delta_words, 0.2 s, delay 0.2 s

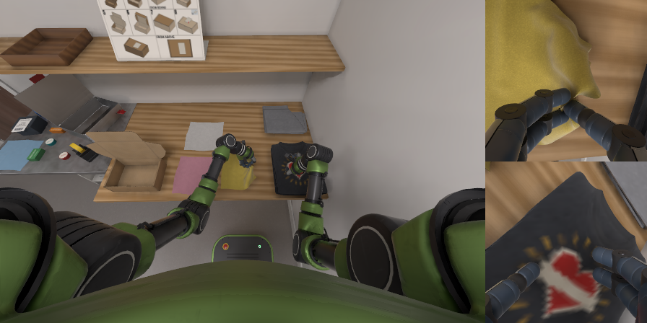R 263 760 424, -1 82 57, 57 -47 68, 53, tips 0 -36 145, 12 35 147, -12 35 147. L 32 812 446, 17 99 0, 99 -17 1, 0, tips 0 6 145, 12 -4 147, -12 -3 146. Base. Head 0 60. Camera 896, 0 87 50, 100 0 0

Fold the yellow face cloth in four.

R right 0 open 1t500500500i500500500m500500500 L left 3 up 2 tipright 1t500477487i500519490m500518490 B500500500 E499500
